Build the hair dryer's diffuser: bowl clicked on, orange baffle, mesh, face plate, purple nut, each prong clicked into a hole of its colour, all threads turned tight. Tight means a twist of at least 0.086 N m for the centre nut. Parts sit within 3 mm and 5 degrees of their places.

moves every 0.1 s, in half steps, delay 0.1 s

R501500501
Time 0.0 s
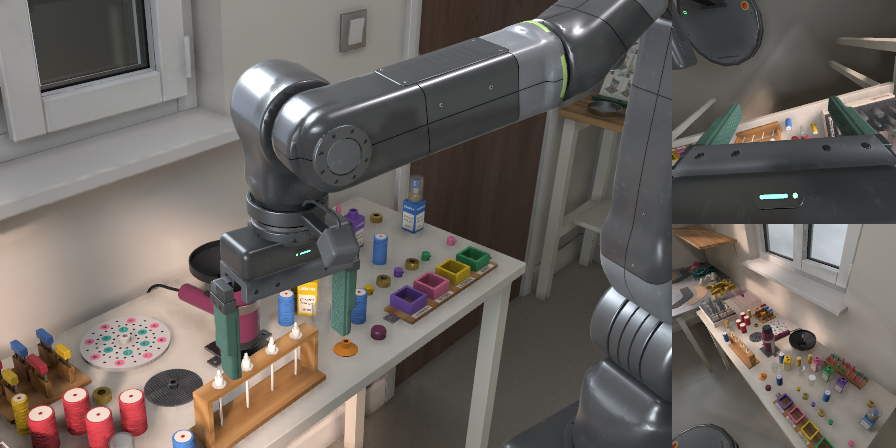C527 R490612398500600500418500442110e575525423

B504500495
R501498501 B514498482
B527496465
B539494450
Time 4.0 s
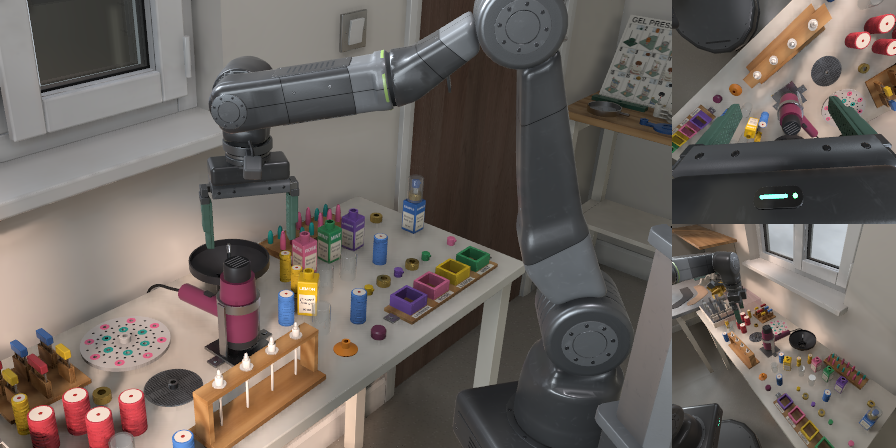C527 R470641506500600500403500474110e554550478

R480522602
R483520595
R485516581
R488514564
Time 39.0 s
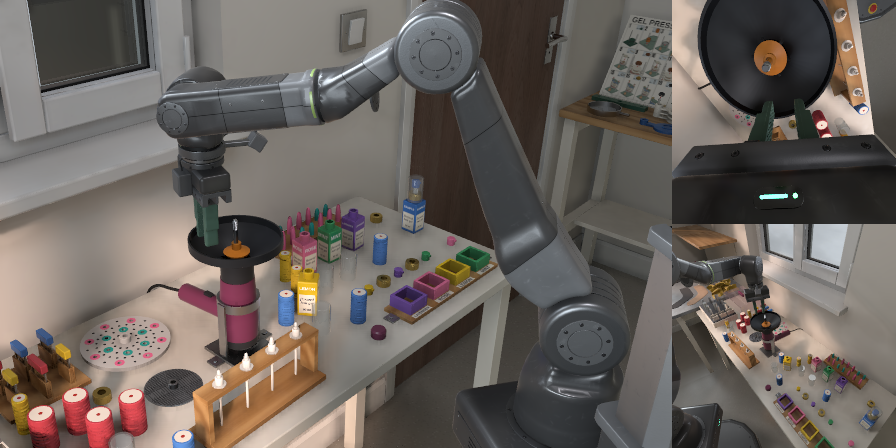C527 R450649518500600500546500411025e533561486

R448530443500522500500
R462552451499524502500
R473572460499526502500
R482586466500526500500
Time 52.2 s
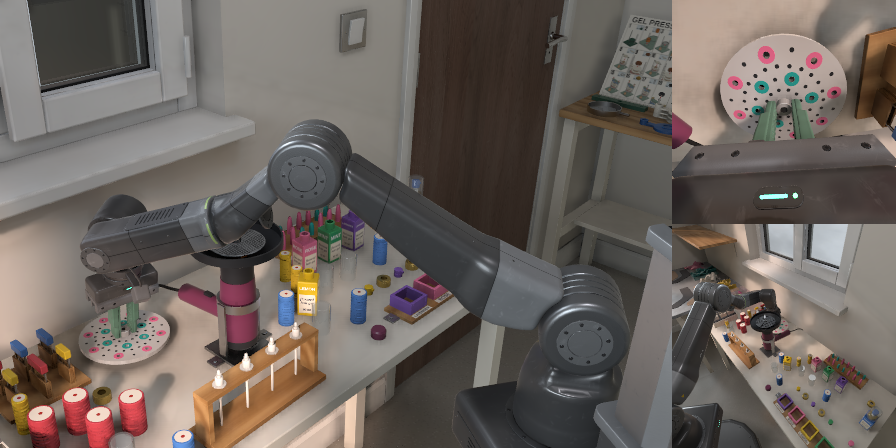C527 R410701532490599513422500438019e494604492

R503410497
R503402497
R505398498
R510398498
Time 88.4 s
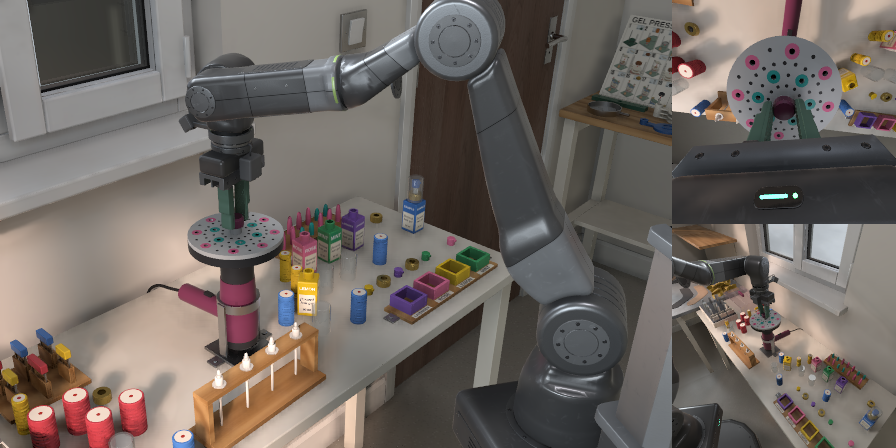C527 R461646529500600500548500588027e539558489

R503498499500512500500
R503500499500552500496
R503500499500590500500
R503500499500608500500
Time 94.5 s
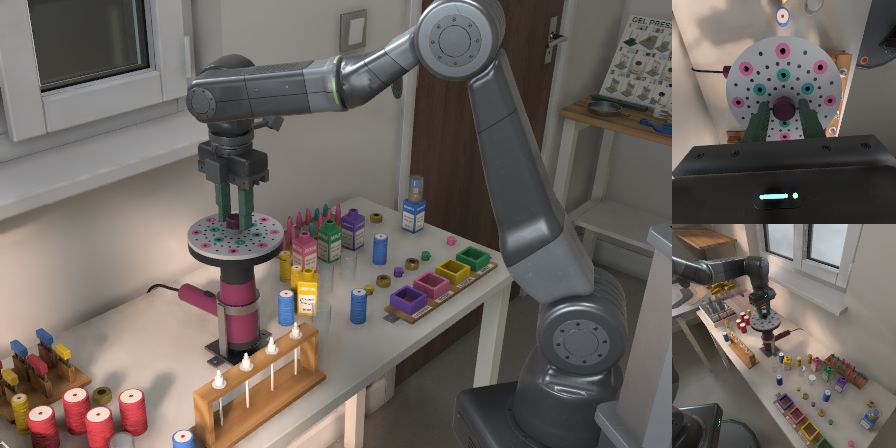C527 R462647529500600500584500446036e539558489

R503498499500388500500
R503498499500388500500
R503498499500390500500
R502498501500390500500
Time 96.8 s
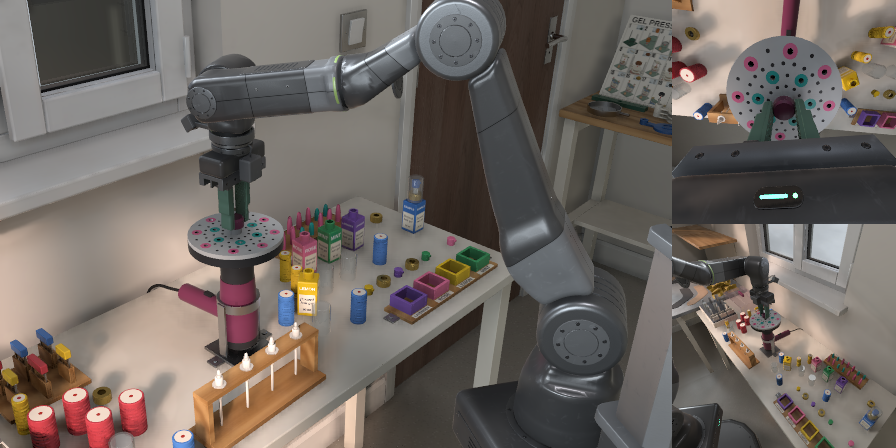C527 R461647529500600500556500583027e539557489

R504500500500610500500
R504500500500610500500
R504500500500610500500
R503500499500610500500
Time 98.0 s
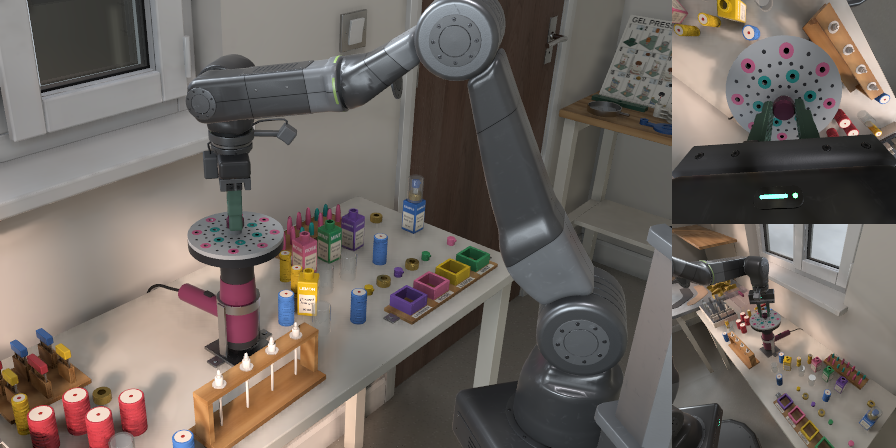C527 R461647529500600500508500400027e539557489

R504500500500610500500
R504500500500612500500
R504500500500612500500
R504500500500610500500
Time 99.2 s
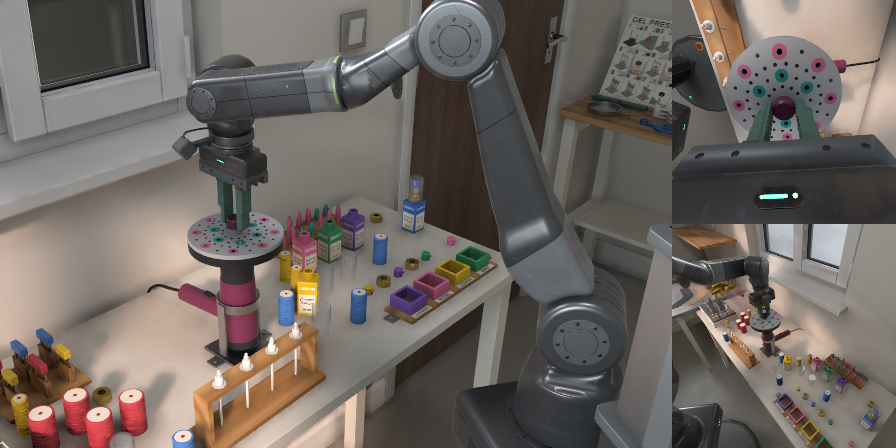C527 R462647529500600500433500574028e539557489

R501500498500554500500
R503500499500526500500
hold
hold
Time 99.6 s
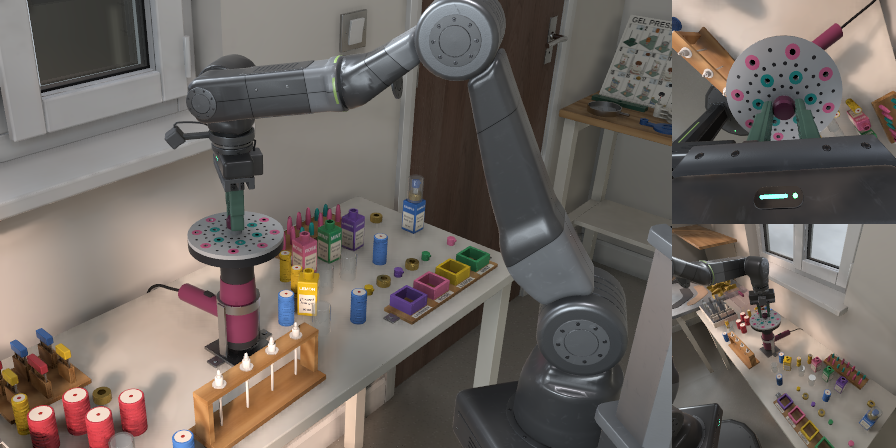C527 R462647529500600500473500596027e539557489

hold
R503498499500502500507
hold
hold
R503498499500500500510
R503498499500500500507
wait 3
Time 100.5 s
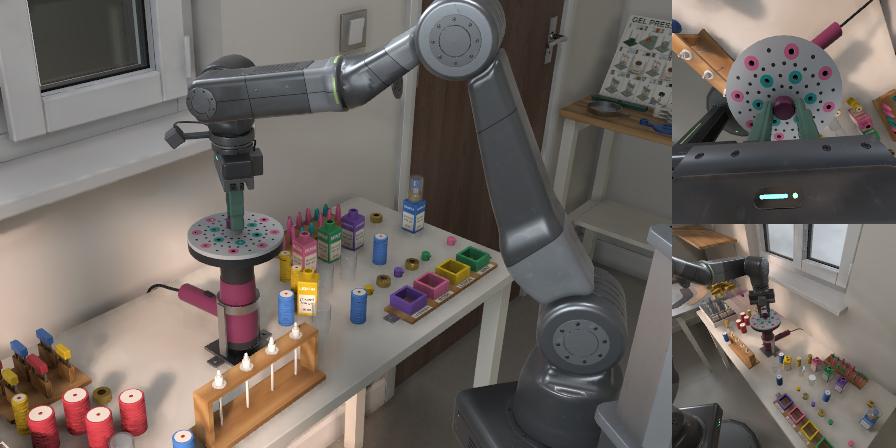C527 R462647529500600500474500596034e539557489

hold
R502494501
R502476501
R505462504
R516468524500496500500
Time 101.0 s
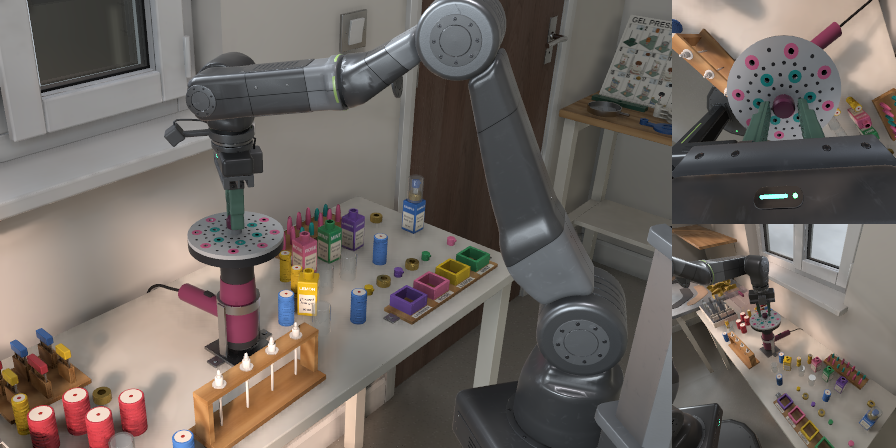C527 R462645529500600500474500596034e540557489

R527488549501490498500
R531510574503486497500
R531524590503482497500
R532534598503478497500
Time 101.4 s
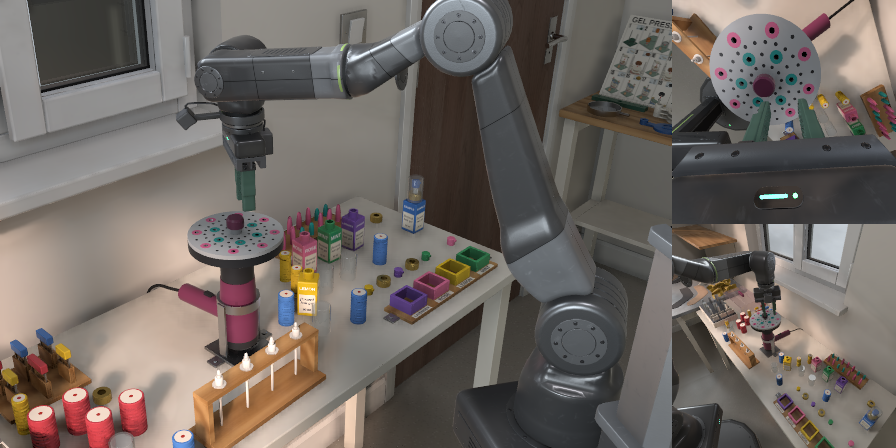C527 R466642539501600501467500595034e541557492

R531540600504476495500
R527544599504474495500
R525546600506470496500
R526546601506468496500
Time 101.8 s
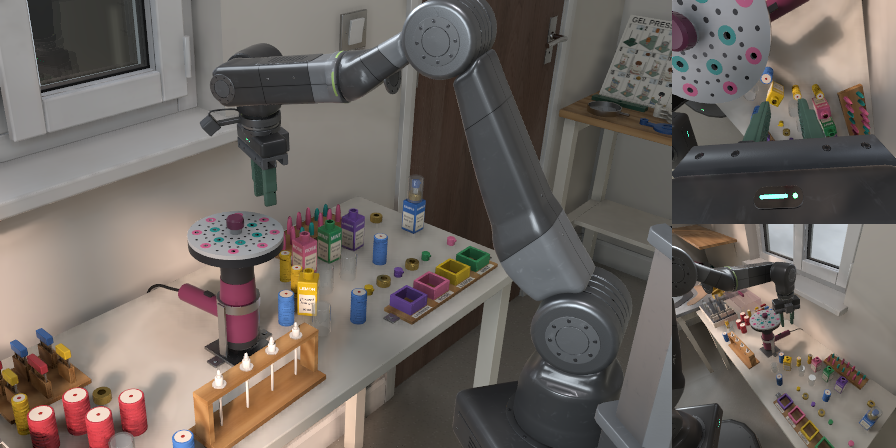C527 R472651561504600503451499587034e537562503

R525546598506468496500
R524548597506468496500
R522550596507466494500
R520552596507466494500
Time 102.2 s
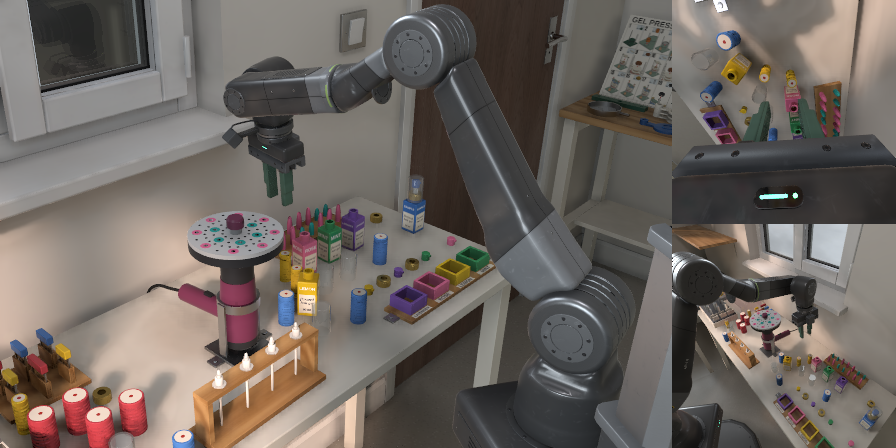C527 R477662583505599508431498573034e533570515

R516554594506466496500
R513558591506466496500
R509562586507466494500
R505564574507468494500
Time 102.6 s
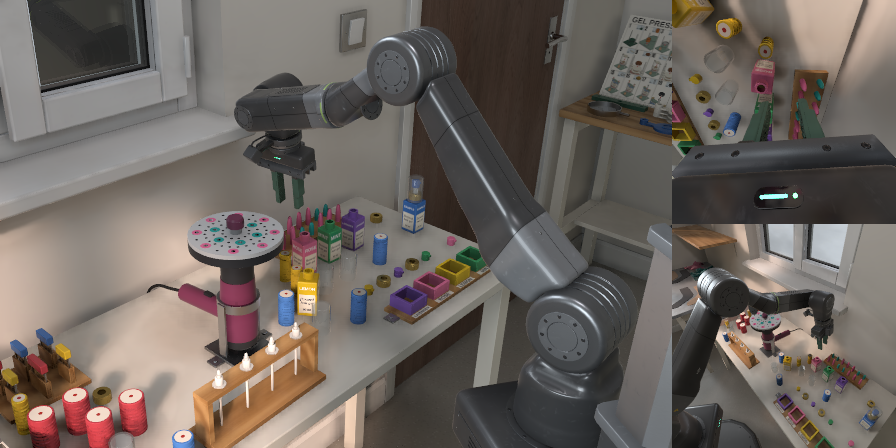C527 R480674604507599514415498552034e528581528

R504562561506470496500
R504554545503476497500
R504544532503482499500
R502524516
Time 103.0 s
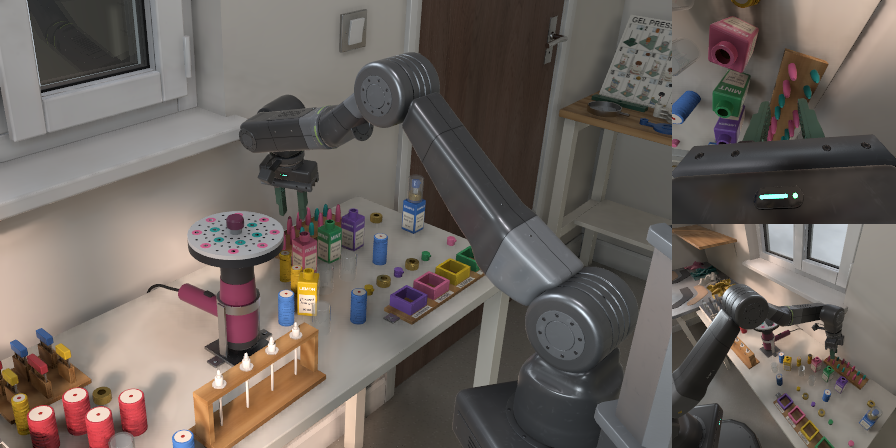C527 R481688618507598518405500532034e525592537

hold
hold
hold
hold
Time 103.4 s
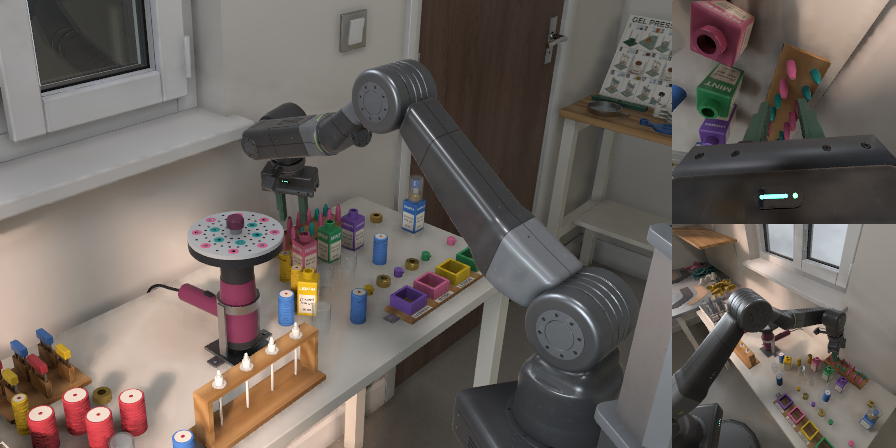C527 R481691620506598520404500529034e524595539

R501498498
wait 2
R501500498500500500486
R501514498
R503530499
R503542499
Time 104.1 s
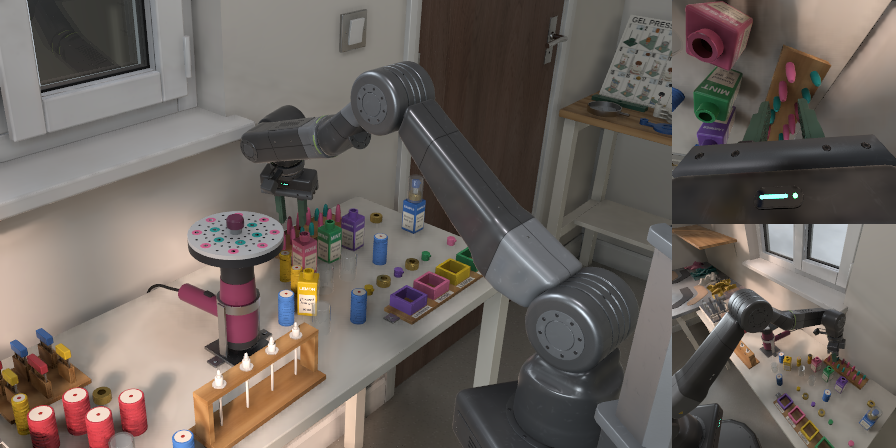C527 R481693620506598520404500529034e524595539

R503544499
R503538499
R503524499
R503510499
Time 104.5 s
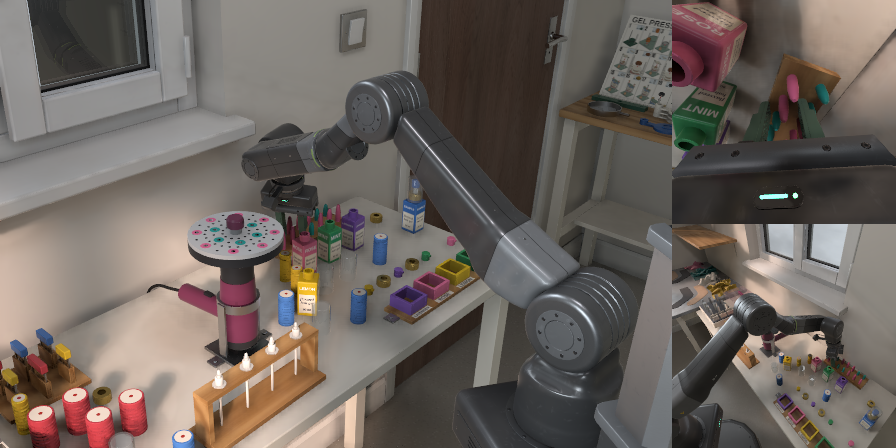C527 R481702620506598520404500529024e522600541

hold
hold
R501498498
hold
hold
R503498499
hold
R503498499500500500480
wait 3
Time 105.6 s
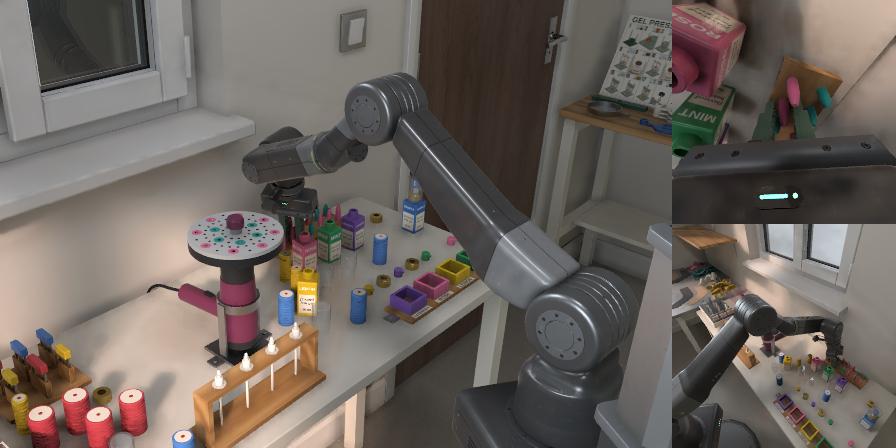C527 R481703620506598520404500529020e522601541

hold
hold
R503494499
R503472499
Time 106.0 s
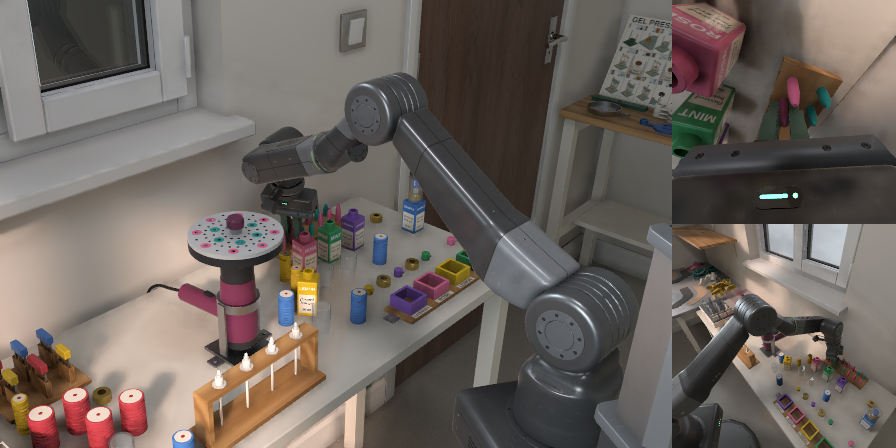C527 R481703620506598520404500529011e522601541

R503446497
R507418483502502501500
R513402469500504500500
R516396457500504500500
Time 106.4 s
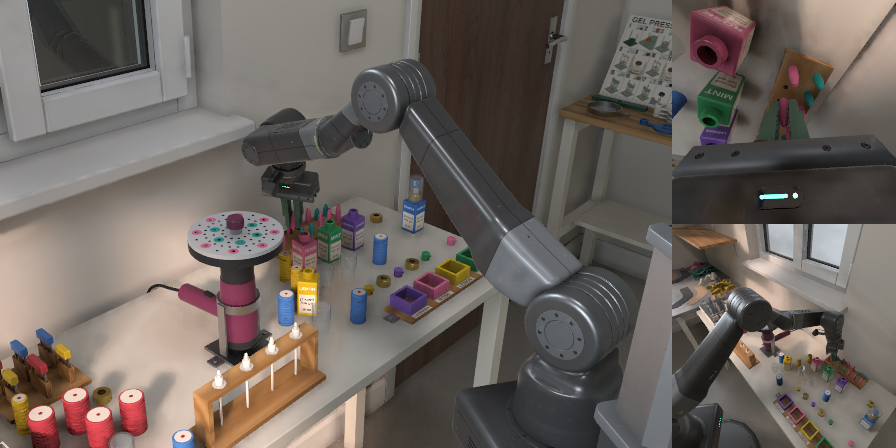C527 R482690618506598520404500530011e524594538

R514400447500504500500
R506408435
R498418423
R489428415498496499500
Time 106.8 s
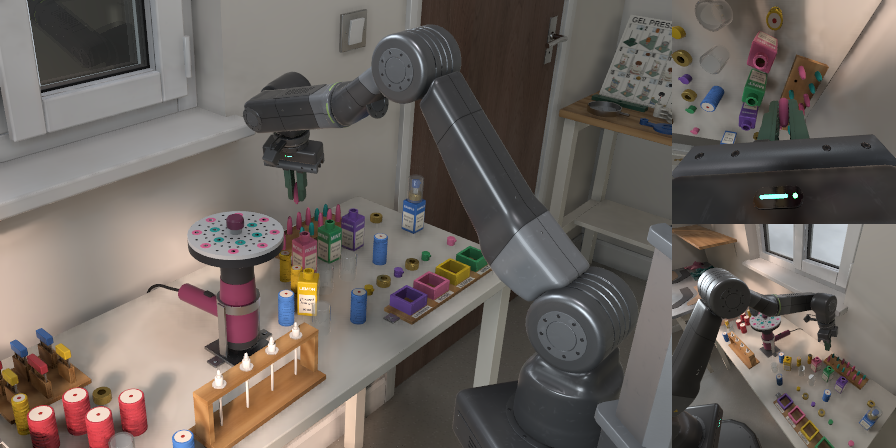C527 R483670606506598520405499532011e531578527

R480438409498492499500
R471446405500490500500
R467452405500488500500
R465456404500484500500
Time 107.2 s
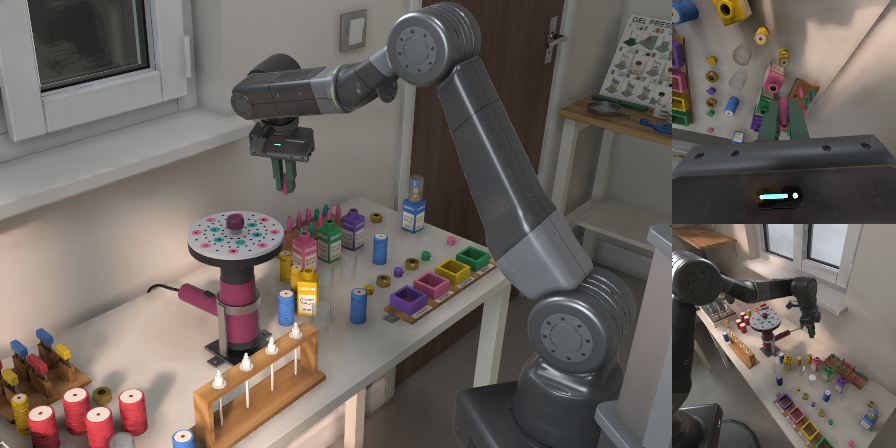C527 R478657586505598521403500526011e535568513

R463458404498482499500
R461460403498482499500
R459462402500480500500
R459464402499480502500
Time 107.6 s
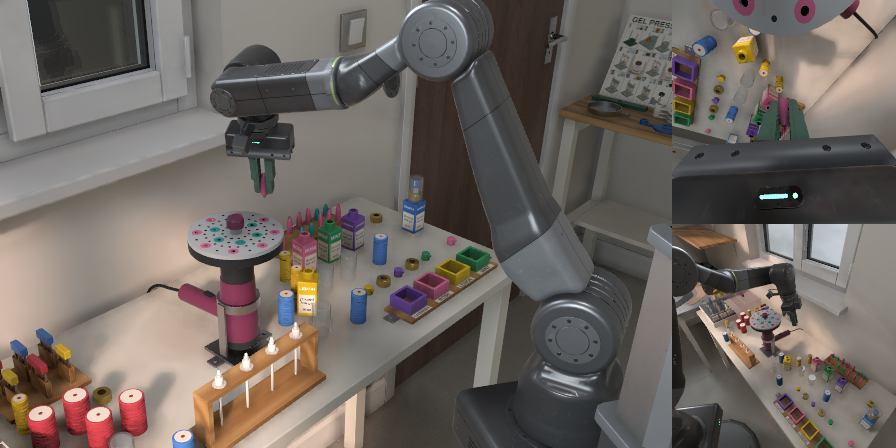C527 R469648565503598521401501513011e537562501

R460468400497480501500
R460472400500482500500
R459478398500482500500
R462486397500484500500
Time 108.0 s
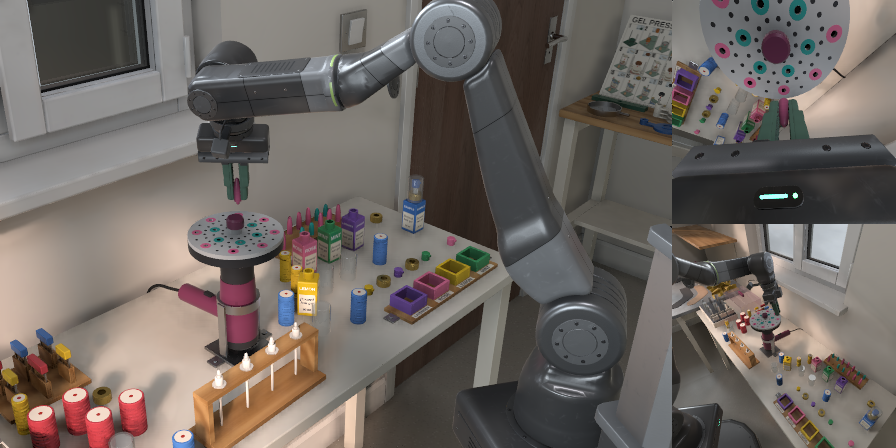C527 R460642543500598522400500498011e538558491

R464496397500486500500
R468510408497490501500
R476520424497492501500
R488526456
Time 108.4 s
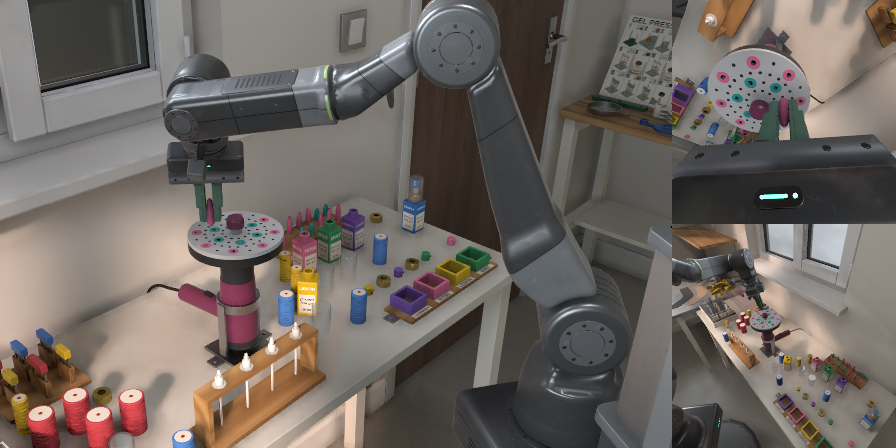C527 R452642522498598521401500489011e537558482

R497524486
R502514501
hold
hold
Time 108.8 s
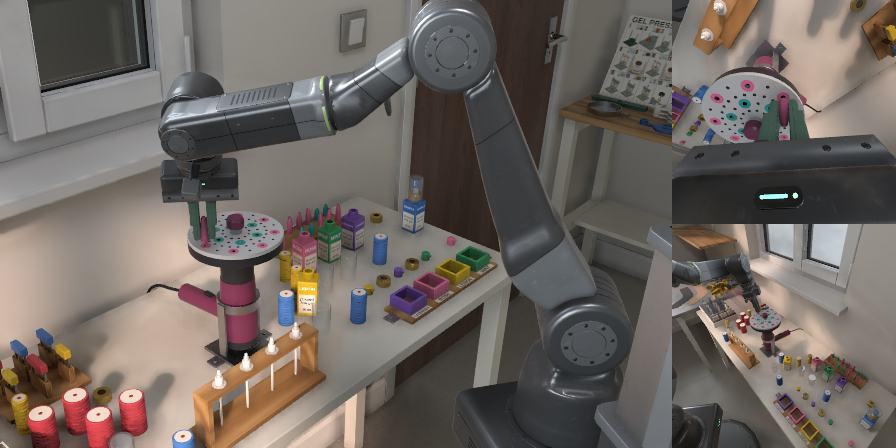C527 R451647518498598521401500487011e535559480

hold
hold
R502500501
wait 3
R504506502
R504512502
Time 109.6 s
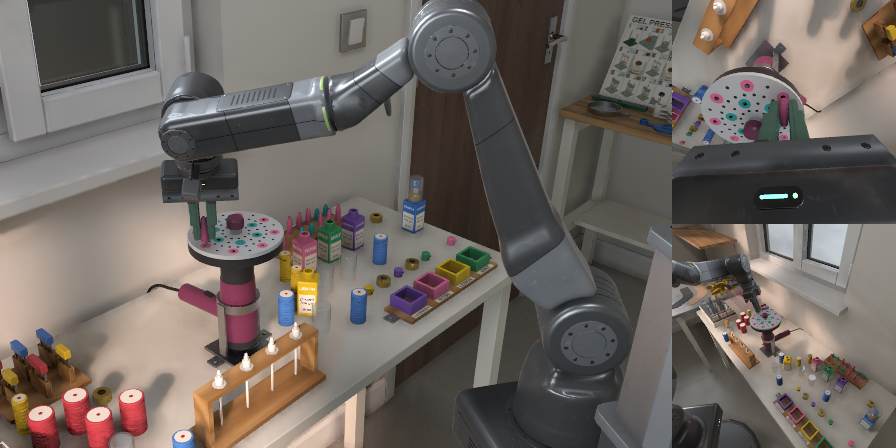C527 R451647518498598521401500487011e535559480

R503510499
hold
hold
R502498501
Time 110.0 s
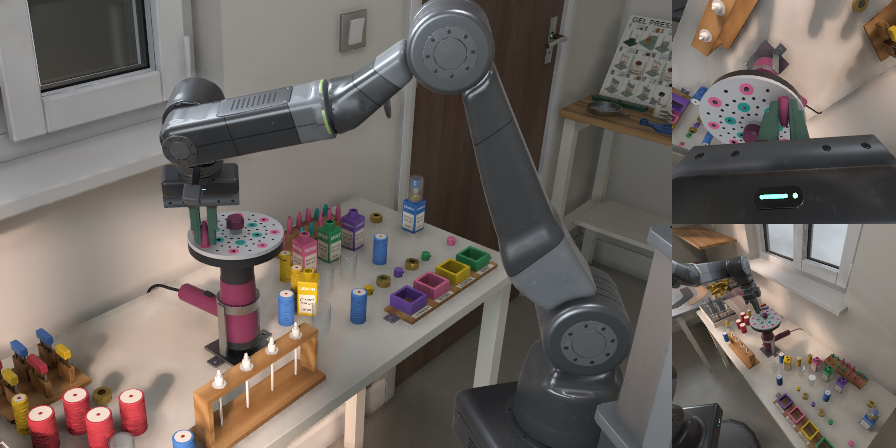C527 R451649518498598521401500487011e535559481

R504500502
R506514507
R509526510
R510528511
R509526510
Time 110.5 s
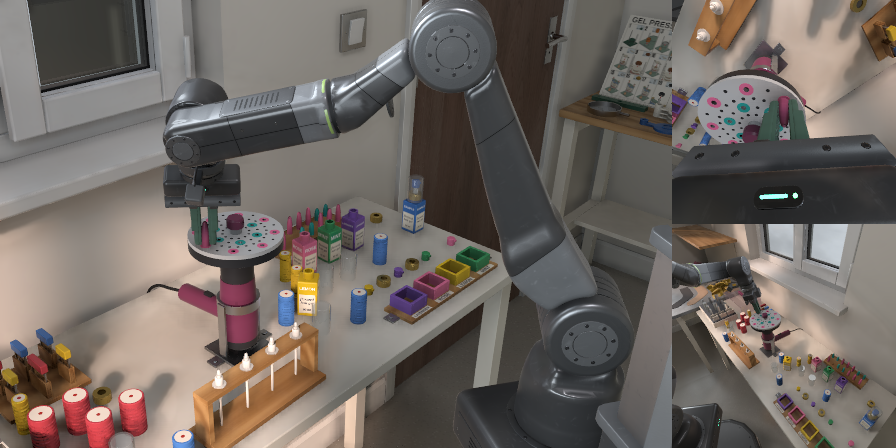C527 R451649519496598520401498487011e535559481

R507512505
R503498499
R503496499
hold
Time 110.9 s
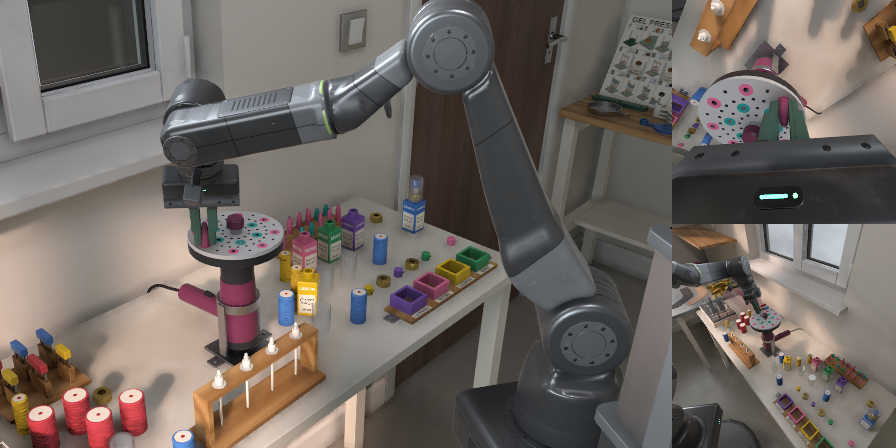C527 R451649519498598520401500487011e535559481

hold
R502496501500500500510
R502496501500500500509
hold
hold
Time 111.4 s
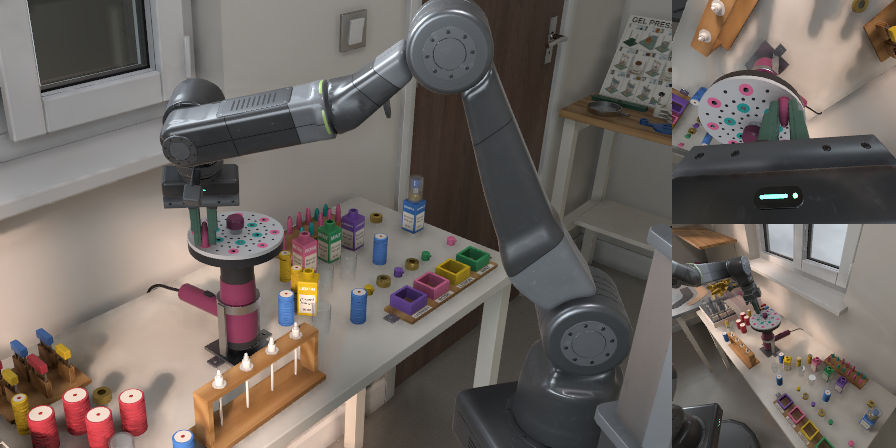C527 R451649519497598520401500487020e535559481

hold
hold
R503490499
R503476499
R500470515502498501500
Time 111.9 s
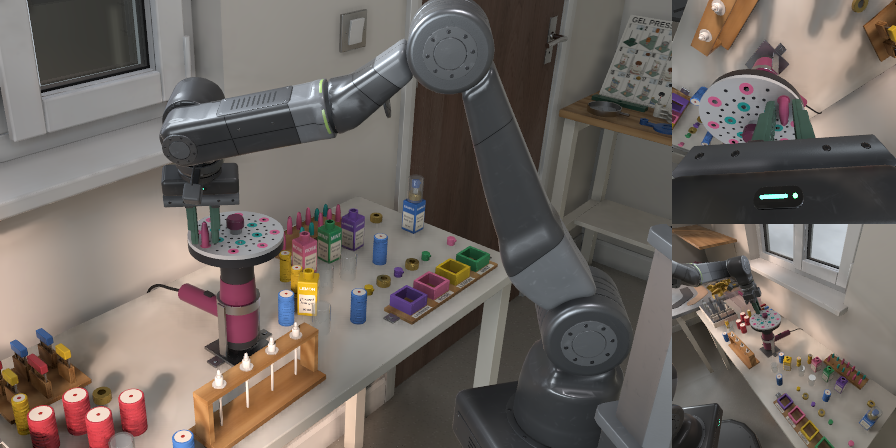C527 R451648519498598520401500487020e535559481

R498480540
R500494565502498501500
R505502585504496502500
R512508594504494500500
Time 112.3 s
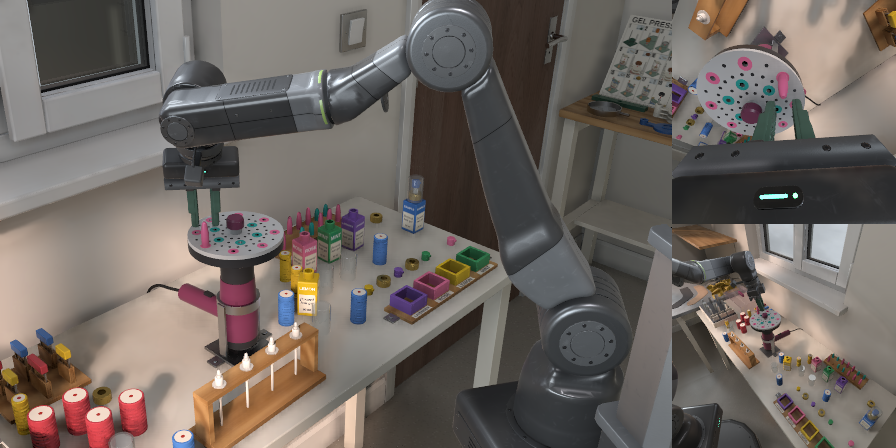C527 R450644526497598521401500486020e535559483

R521514598504494500500
R526520601506494502500
R533524601506494502500
R535528600506494501500
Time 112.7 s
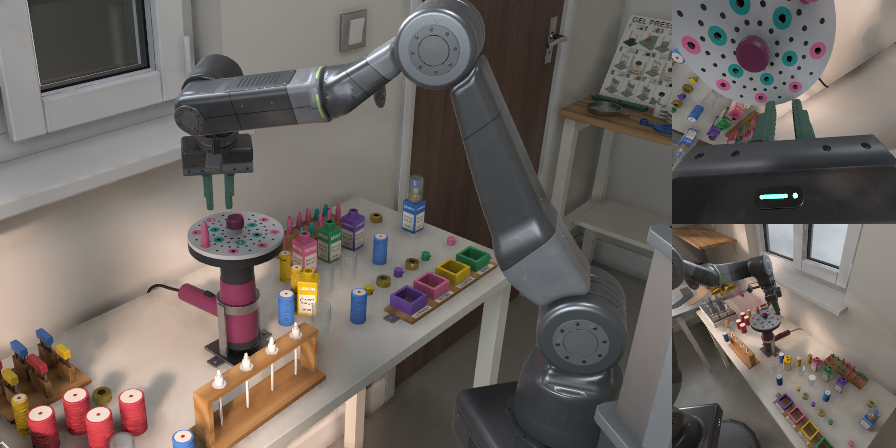C527 R454647548495597524402500481020e534561492

R536532598506494501500
R537534596506494502500
R537538596506492502500
R538540595506494501500
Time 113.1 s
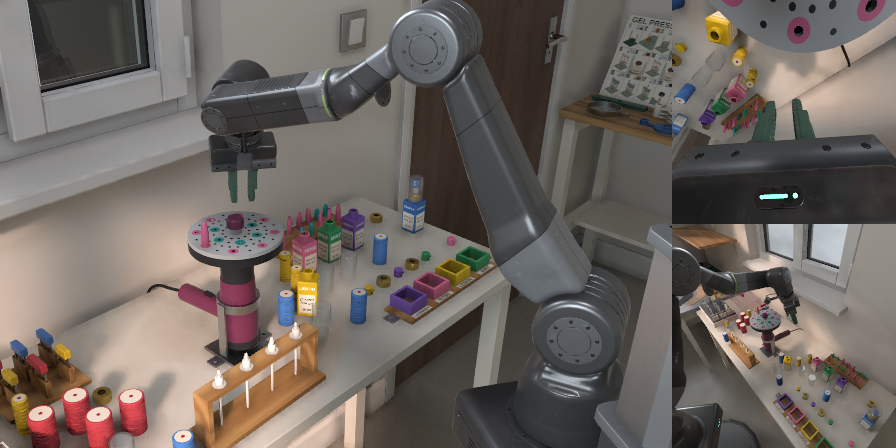C527 R461654570493596527403500477020e533564502

R535542591504494500500
R531544590504496502500
R529548589504496502500
R522554586
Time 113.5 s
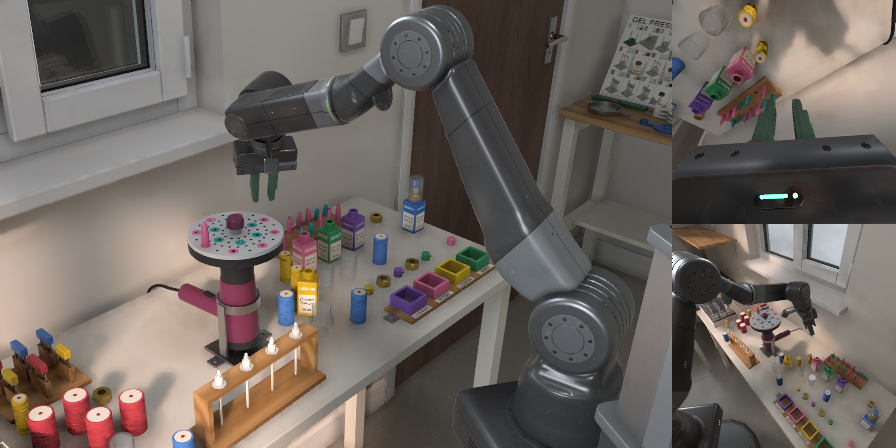C527 R468664590492595530404500473020e532569513

R515560582
R504566576
R497572568
R491576557500502500500
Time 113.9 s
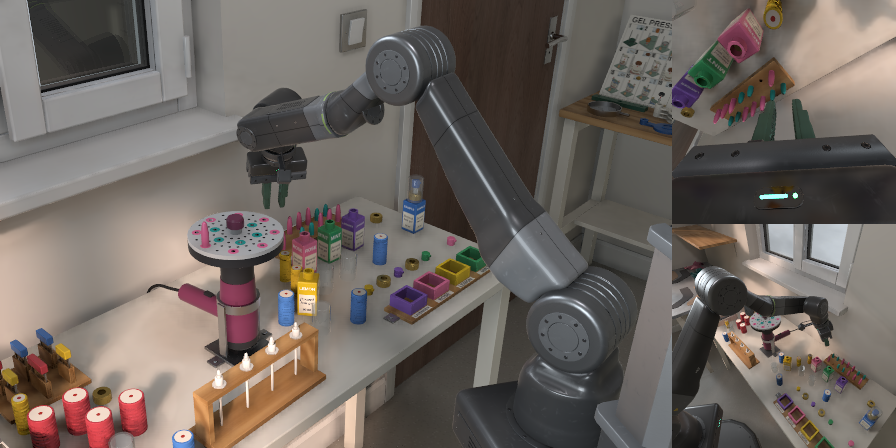C527 R471678609491595530404500471020e528580526

R487578546500504500500
R489572530
R497566512
R502550501
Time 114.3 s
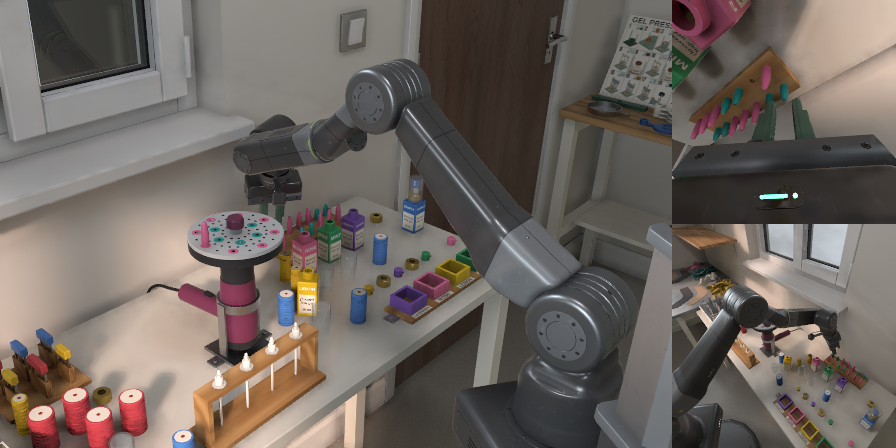C527 R469695619492595530404501473020e521595536

R503532499
R501516498
R501504498
hold
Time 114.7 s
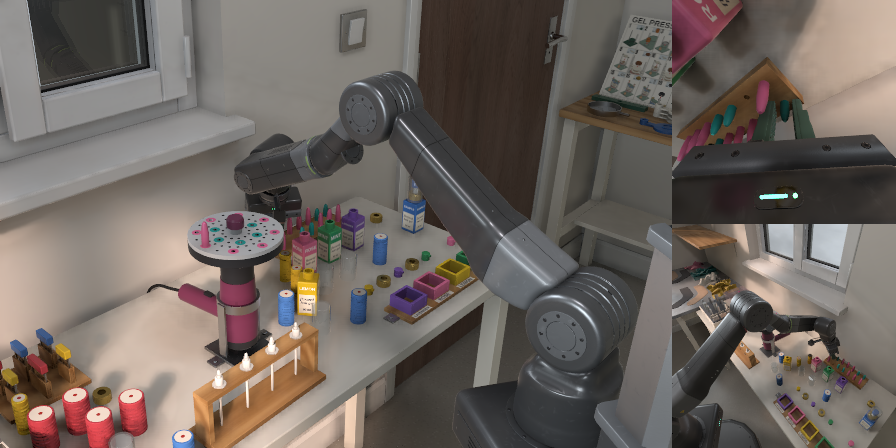C527 R469703620492595530404501473020e519599538

hold
R503498499
R503498499500500500480
hold
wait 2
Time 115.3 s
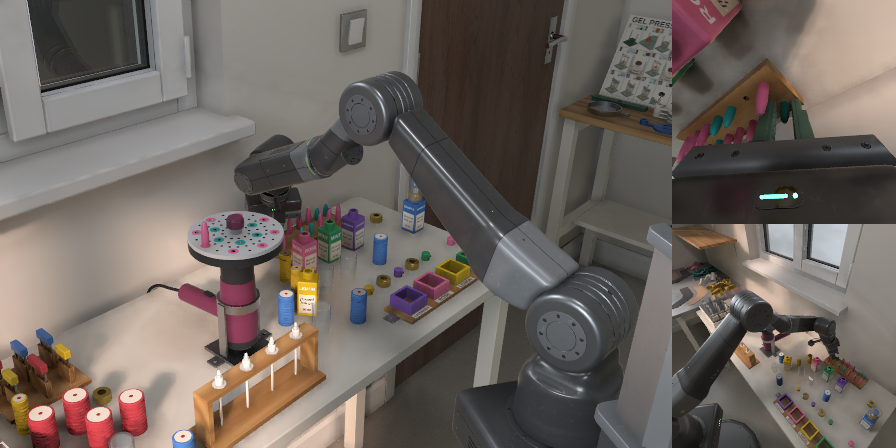C527 R469703619492595530404501473011e519599538

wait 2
R501494498
R501472498
R503446497
R514424487
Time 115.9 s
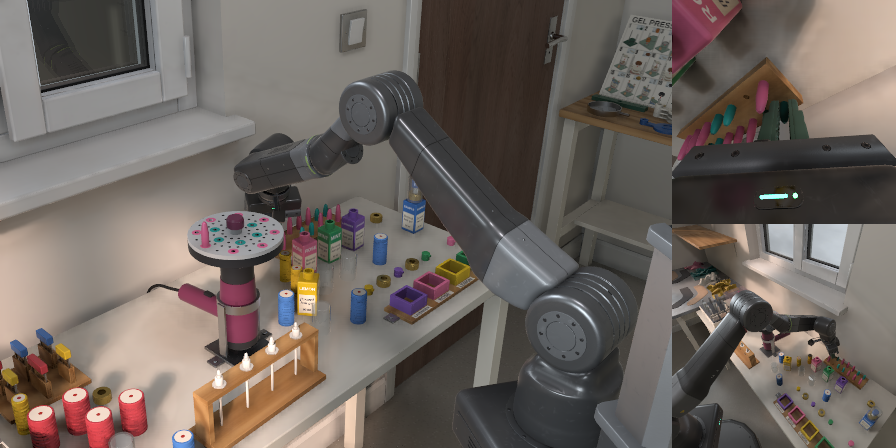C527 R468701619492595530404501473011e520598537

R524416473
R529408458
R526408446498500499500
R516412433
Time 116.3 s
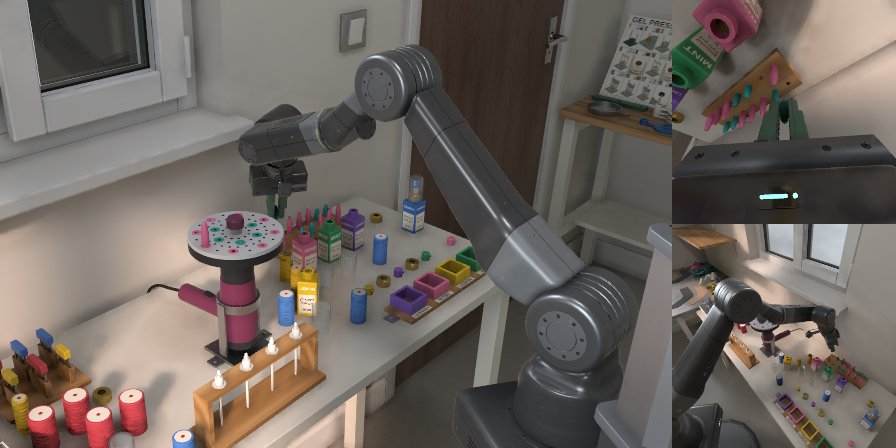C527 R472684614492595531404500473011e526585531

R503422421
R493432410
R486440407
R481446403
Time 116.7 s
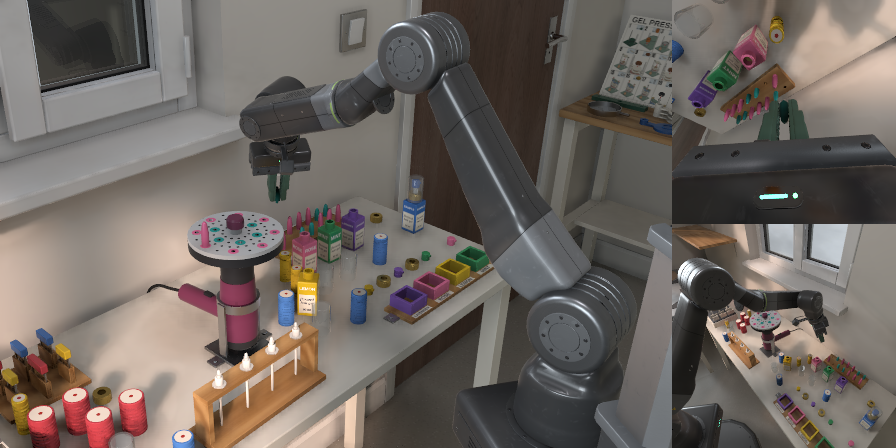C527 R473667598492595530404500473011e533571517

R479450402
R477454401
R478456399
R476458398
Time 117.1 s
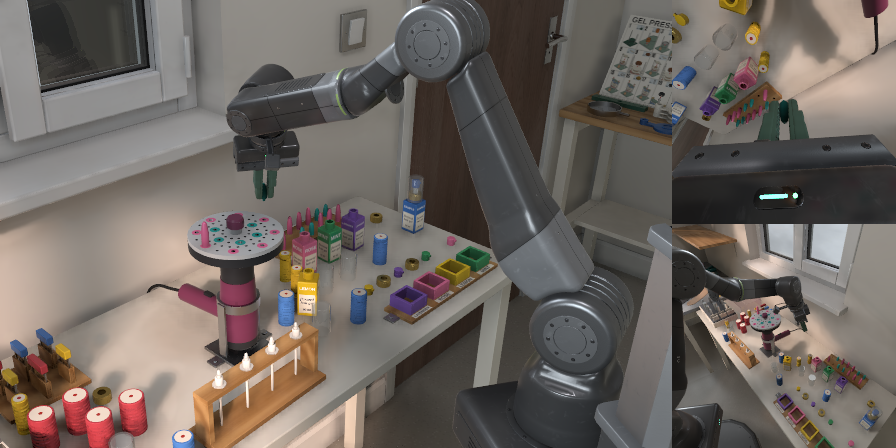C527 R468656576492595530404501473011e537563504

R476458398
R477464397
R477468397
R480480404
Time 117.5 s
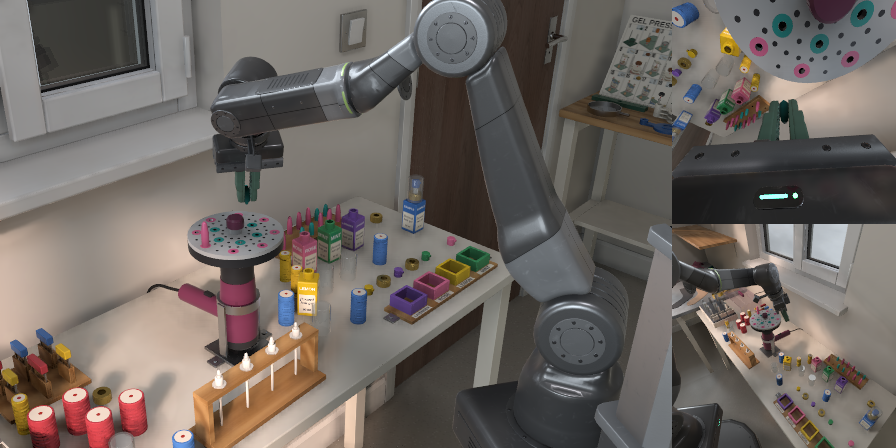C527 R463648554492595530404501473011e541557492

R484490421
R493502456
R500512485
hold
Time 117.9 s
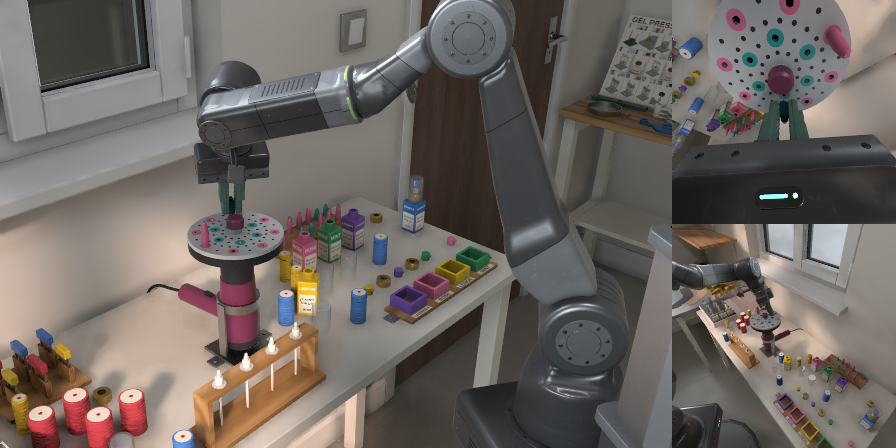C527 R459645538492595530404501473011e542556485

R502504501
hold
hold
R502506501
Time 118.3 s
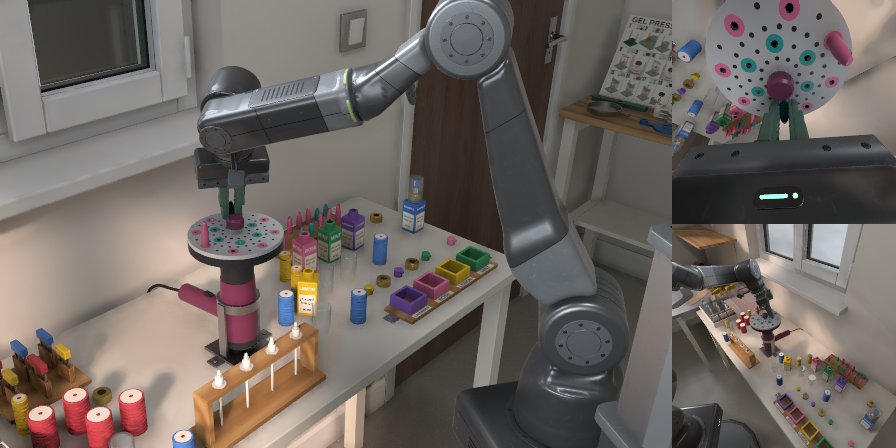C527 R459647538492595530404501473011e541556485

R503512499
R503510499
hold
hold
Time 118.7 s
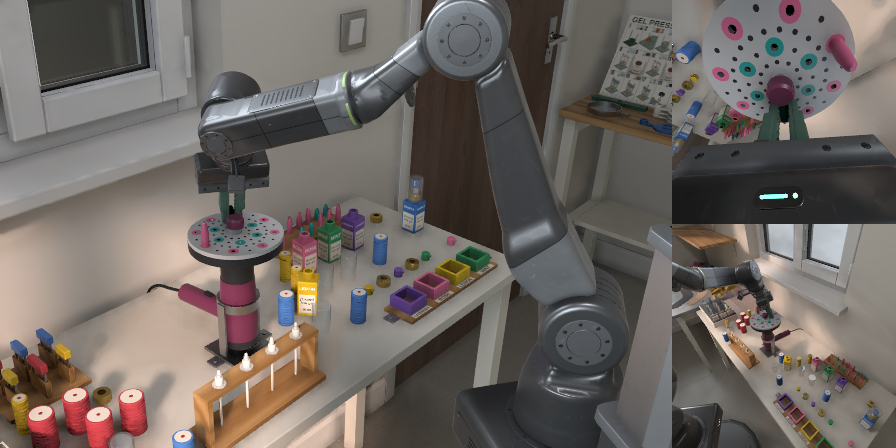C527 R459649537492595530404501473011e541556486

hold
R503512499
R503524497
R503526497
R503524497
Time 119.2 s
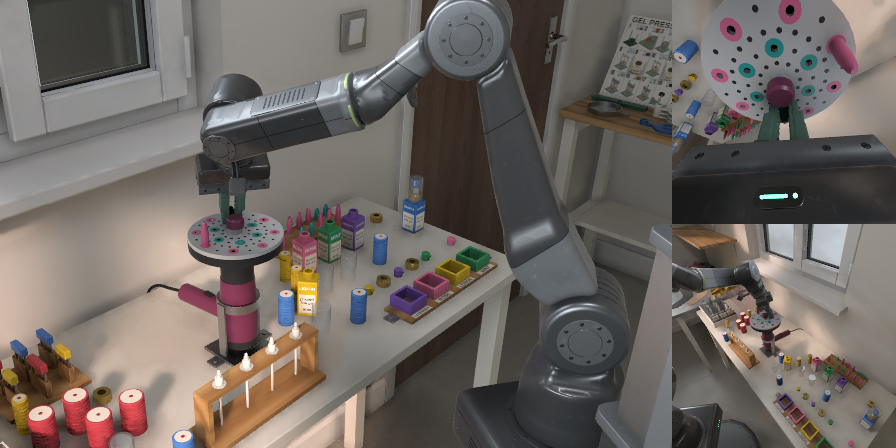C527 R459649538491594531404500473011e541556485

R503510499
R503498499
R503496499
hold
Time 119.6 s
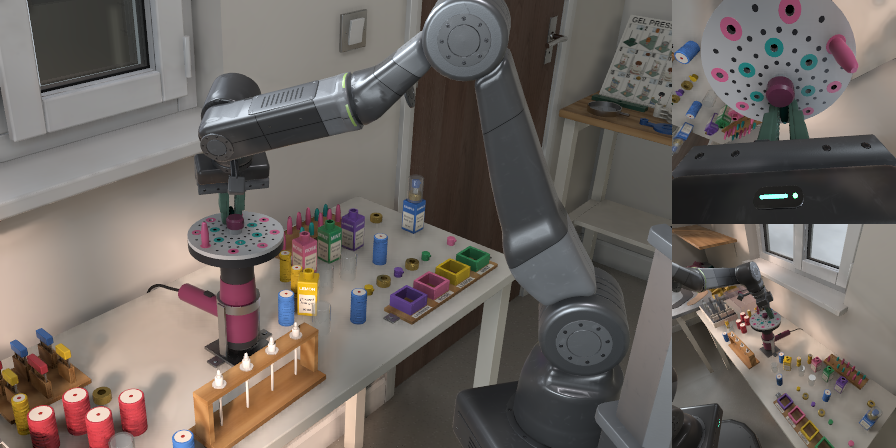C527 R459649538492595530404501473011e541556486

R503496499
hold
R503496499500500500510
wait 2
R503496499
R503496499
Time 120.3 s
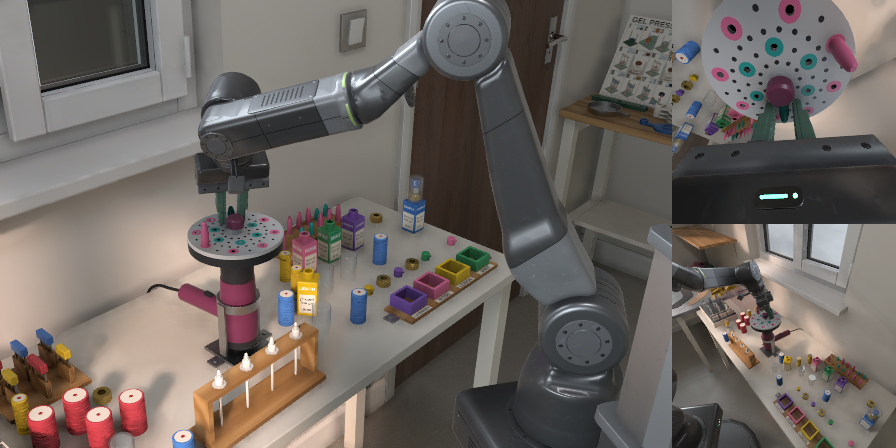C527 R459649537492595530404501473021e541556486

R502484501
R500472504
R496474531
R492488560
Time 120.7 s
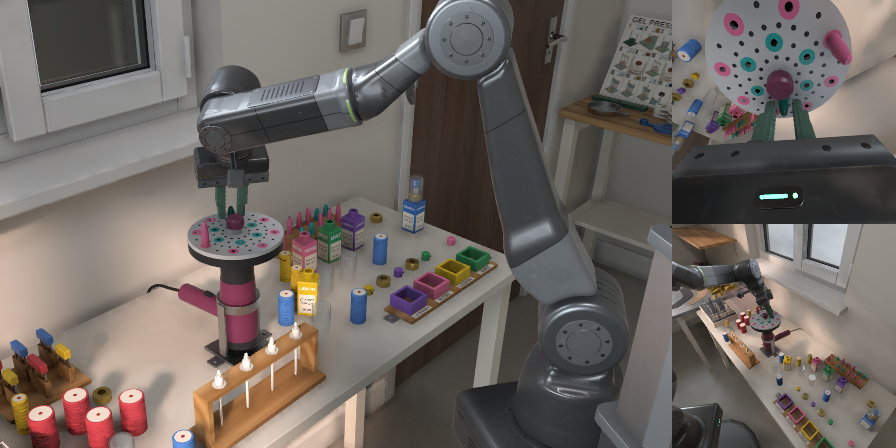C527 R459646538492595530404500473021e542556485

R497508584
R508522597
R519532602502502501500
R526536601
